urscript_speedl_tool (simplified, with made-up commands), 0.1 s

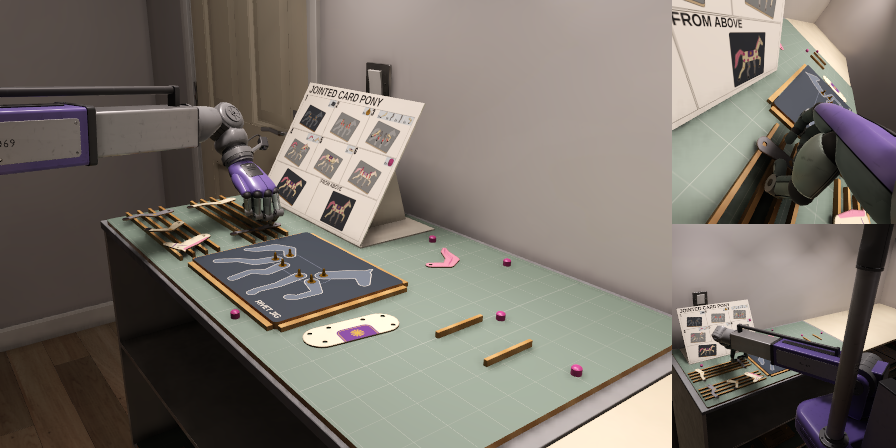R -148 427 1224, 2 100 -2, 64 -3 -76, 10, tips 18 27 104, 18 68 105, 6 36 87, -9 31 78, -18 32 70. Base. Camera 452, 0 33 94, 100 0 0

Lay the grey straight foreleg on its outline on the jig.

speedl(in_tool([-0.002, -0.004, 0.031, 0.00, 0.00, 0.00]), a=5)
rq_move(229)
set_thumb([0.000, 0.000, 0.000])
set_index([0.000, 0.000, 0.000])
set_middle([0.000, 0.000, 0.000])
set_ring([0.000, 0.000, 0.000])
set_little([0.000, 0.000, 0.000])
set_base([0.000, 0.000, 0.00])
